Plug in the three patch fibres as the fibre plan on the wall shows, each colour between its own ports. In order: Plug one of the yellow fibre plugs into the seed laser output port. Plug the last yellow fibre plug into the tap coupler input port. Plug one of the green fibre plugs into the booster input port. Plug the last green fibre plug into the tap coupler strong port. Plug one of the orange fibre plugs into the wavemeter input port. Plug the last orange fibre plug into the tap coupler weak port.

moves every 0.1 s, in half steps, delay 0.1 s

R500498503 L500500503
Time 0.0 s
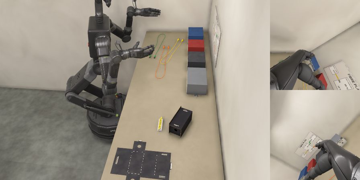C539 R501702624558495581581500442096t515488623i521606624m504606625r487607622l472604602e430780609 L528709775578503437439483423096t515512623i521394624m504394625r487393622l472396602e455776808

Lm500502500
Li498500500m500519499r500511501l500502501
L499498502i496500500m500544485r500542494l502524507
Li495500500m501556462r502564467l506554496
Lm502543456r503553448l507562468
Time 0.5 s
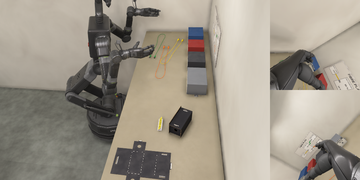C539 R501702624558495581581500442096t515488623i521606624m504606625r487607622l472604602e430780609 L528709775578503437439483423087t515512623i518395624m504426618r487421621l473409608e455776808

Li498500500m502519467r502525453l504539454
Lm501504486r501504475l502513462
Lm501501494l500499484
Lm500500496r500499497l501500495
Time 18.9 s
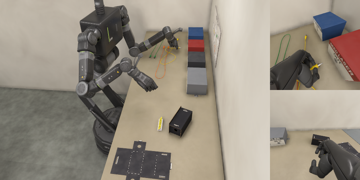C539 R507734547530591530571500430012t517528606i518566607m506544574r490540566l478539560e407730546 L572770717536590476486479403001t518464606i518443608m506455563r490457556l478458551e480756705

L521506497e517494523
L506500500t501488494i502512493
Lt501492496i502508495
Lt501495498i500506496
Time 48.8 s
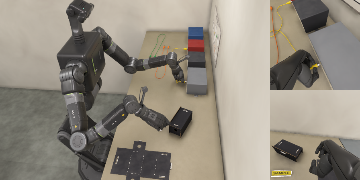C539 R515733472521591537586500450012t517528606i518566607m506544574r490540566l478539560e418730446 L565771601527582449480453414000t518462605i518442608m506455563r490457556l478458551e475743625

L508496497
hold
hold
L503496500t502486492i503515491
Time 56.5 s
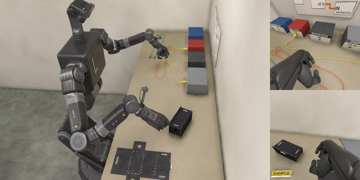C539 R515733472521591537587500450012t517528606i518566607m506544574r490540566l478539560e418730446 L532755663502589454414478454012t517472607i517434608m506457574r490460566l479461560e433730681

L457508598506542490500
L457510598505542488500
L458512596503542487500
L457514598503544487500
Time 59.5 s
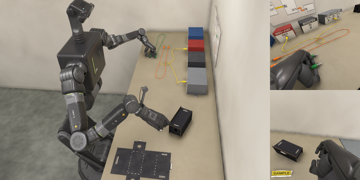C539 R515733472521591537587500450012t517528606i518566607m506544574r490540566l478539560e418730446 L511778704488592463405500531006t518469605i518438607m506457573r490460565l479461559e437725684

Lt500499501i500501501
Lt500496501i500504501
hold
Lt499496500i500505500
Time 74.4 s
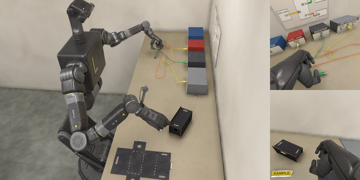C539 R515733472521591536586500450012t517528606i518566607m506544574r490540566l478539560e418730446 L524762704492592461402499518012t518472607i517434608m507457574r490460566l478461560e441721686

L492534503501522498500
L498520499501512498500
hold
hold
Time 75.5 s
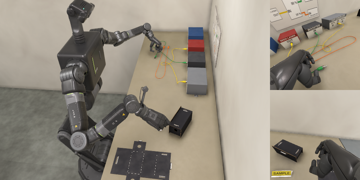C539 R515733472521591536586500450012t517528606i518566607m506544574r490540566l478539560e418730446 L522768705488592463405500531012t518472607i517434608m507457574r490460566l478461560e447719685

L501498498
hold
L500506494500502500500
L498522485500504500500
L496534480500506500500
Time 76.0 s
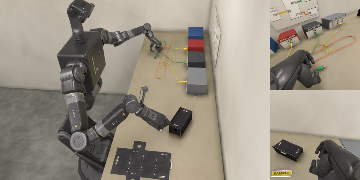C539 R515733472521591536586500450012t517528606i518566607m506544574r490540566l478539560e418730446 L523768705487592463405500532012t518472607i517434608m507457574r490460566l478461560e448719685

L496532483501504498500
L498528487
L498528490
L498520493500502500500
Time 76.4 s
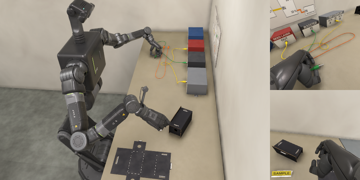C539 R515733472521591536586500450012t517528606i518566607m506544574r490540566l478539560e418730446 L522777701487592463406500534012t518472607i517434608m507457574r490460566l478461560e447723682

hold
hold
hold
Lt500496500i501505500
hold
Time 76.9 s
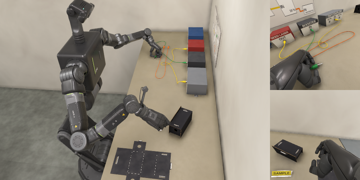C539 R515733472521591536587500450012t517528606i518566607m506544574r490540566l478539560e418730446 L522778701487592464406500535011t518472606i518435608m507457574r490460566l478461560e448723682

hold
Lt499497501i500504501
Li500504501
Li500504501
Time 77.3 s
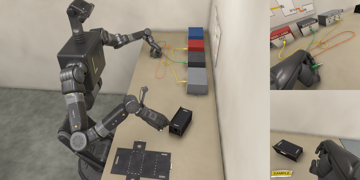C539 R515733472521591537586500450012t517528606i518566607m506544574r490540566l478539560e418730446 L522778701487592464406500535004t518468606i518441608m507457574r490460566l478461560e448723682

Lt500497500i501505500
Lt500500499i500501499
Lt500498498i500503498m500500498r500500498l501500498
Lm500500497r500500497
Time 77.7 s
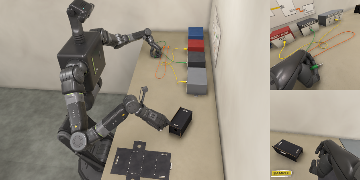C539 R515733472521591537586500450012t517528606i518566607m506544574r490540566l478539560e418730446 L522778701487592463406500535003t518467606i519443608m507457574r490460566l478461560e448723682

Lt500496499i501504499m500500497l501500497
Lm500500497r500500497
Lm500500497r500500497l500500498
Lm500500497l500500498
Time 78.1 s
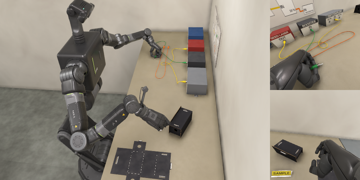C539 R515733472521591537586500450012t517528606i518566607m506544574r490540566l478539560e418730446 L522778701487592463406501535001t518466606i519443607m507457569r490460562l479461556e448723682

Lm500500497r500500497l500500498
L498498499t500494497i501507497m500500497r500499498l500499498
L498486499t501490495i502511494m500499498
L498470499500498500500t501487493i502513492m500499498r500499498l500499498
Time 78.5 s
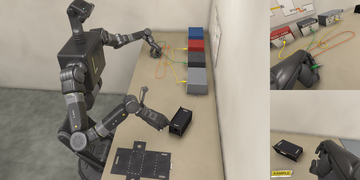C539 R515733472521591536586500450012t517528606i518566607m506544574r490540566l478539560e418730446 L522777701486592463406500535001t518466606i520443608m507456566r490459559l478460554e447723682

L501456498500494500500t501490496i501510495m500499498l500499498
L502446491500486503500t501494497i499506497m500499497r500499498
L506438478500476503500l500499498
L511444460500466503500i499506497
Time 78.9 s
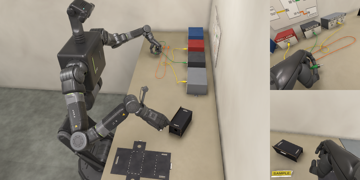C539 R515733472521591536586500450012t517528606i518566607m506544574r490540566l478539560e418730446 L523766699489592462403499525001t517466606i520444608m507455563r490458557l478459552e440723684

L517458441500456506500t502493497i500507497r499499499
L521466428499450507500t502491496i501508496
L522466423499446504500t501490495i501510495r499499499
L523468425499446504500t501488494i501511494
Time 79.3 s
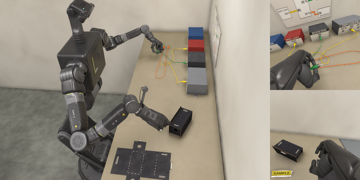C539 R515733472521591536586500450012t517528606i518566607m506544574r490540566l478539560e418730446 L527759685499592461401495489001t518466606i519444608m507455563r490458556l478458551e430729682

L523470428499450504500t502487493i502512493
L520474438499458504500t502486492i503513492e502506494
L514480454497468503500
L510488474499482502500
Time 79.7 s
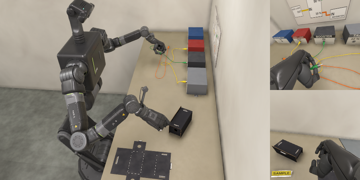C539 R515733472521591536586500450012t517528606i518566607m506544574r490540566l478539560e418730446 L531754673508592462408492462001t518466606i519444608m507455563r489457556l478458551e429730681

hold
L501498498500498500500t502490495i502509495
L500498500t501494497i501506497
hold
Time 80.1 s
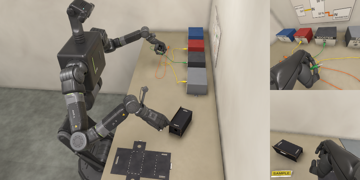C539 R515733472521591536586500450012t517528606i518566607m506544574r490540566l478539560e418730446 L532753671510592462410492456001t518466606i519444608m507455563r489457556l478458551e430731680

B497500495
B489498482
B479496464
L491494498 B470495448
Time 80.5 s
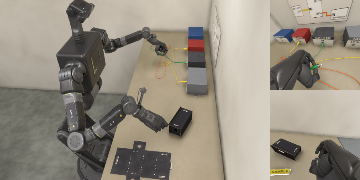C539 R510734468522591536585500447012t517528606i518566607m506544574r490540566l479539560e414730446 L534754667508592461409491460002t518466606i518444608m507455563r489457556l478458551e431731680

B466495441
B465495441
B470495450
B479496463
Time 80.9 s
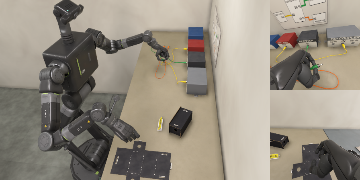C539 R475733453529591531574500433012t517528606i518566607m506544574r490540566l478539560e379730448 L533753645502592461403492476002t518466606i518444608m507455563r489457556l478458551e435731676

B490498481
hold
hold
hold
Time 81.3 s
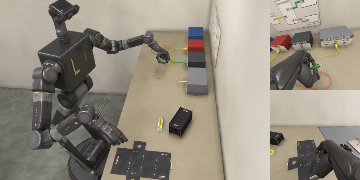C539 R466734450530591530571500429012t517528606i518566607m506544574r490540566l478539560e366730451 L534753638500592461402492481002t518466606i518444608m507455563r489457556l478458551e438731674

hold
hold
hold
hold
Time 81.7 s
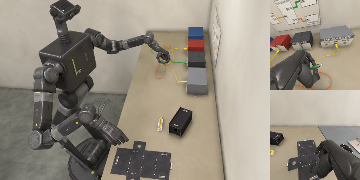C539 R466733451530591530571500429012t517528606i518566607m506544574r490540566l479539560e366730450 L534753639500592461402492481002t518466606i518444608m507455563r489457556l478458551e438731674

hold
L503500484500490500500
L505500470499478502500
L504502453499468504500
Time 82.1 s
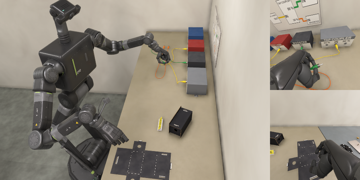C539 R466733451530591530571500429012t517528606i518566607m506544574r490540566l479539560e366730450 L534753636503592460404491473002t518466606i518444608m507455563r489457556l478458551e438732672

L507504440499460504500
L508506433497454503500t501493497
L511508430496452505500t501492496i502508495
L511512427496450505500t501490495i502510494
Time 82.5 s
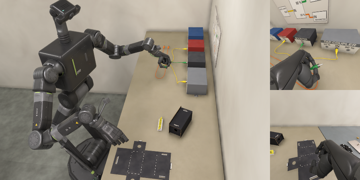C539 R466733451530591530571500429012t517528606i518566607m506544574r490540566l478539560e366730450 L536755624511591461416488448002t518466606i518444608m507455563r489457556l478458551e443737665

L511516427497450503500t501489494i502511493
L509522426497450503500t501487493i502512493
L512528423496450505500t501488494i502511494
L513536421495450503500t501493497i501507497
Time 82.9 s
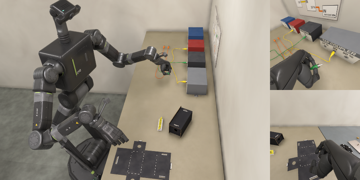C539 R466733450530591530571500429012t517528606i518566607m506544574r490540566l478539560e366730450 L539759608523591465441484421001t518466606i519444608m507455563r489457556l478458551e452744648

L516538424496454502500t501494497i500506497
L525536435497460500500
L535530451499468502500
L542524465499476502500e536484444
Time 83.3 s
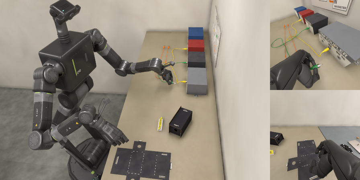C539 R466734450530591530571500429012t517528606i518566607m506544574r490540566l478539560e366730450 L545768592532590472472481406002t518466606i518444608m507455563r489457556l478458551e460747621

L545520476497482500500t501493497i501507496
L543514487497488500500t502492496i502508495
L535510493497492500500t501493497i501507496
L520504499t501494497i501506497
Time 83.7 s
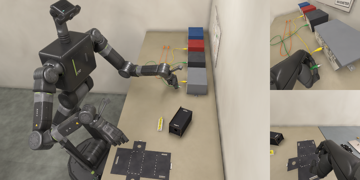C539 R466734450530591530571500429012t517528606i518566607m506544574r490540566l479539560e366730450 L554772588534590474482479404002t518466606i519444608m507455563r489457556l478458551e467743613

hold
hold
hold
L499498502
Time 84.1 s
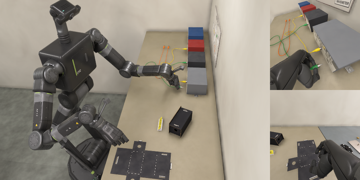C539 R466734450530591530571500429012t517528606i518566607m506544574r490540566l479539560e366730450 L555772588535590474483479404002t518466606i518444608m507455563r489457556l478458551e467743613

hold
L504498501502498501500
L514496502502496504500
L520494501500496506500
L519494503
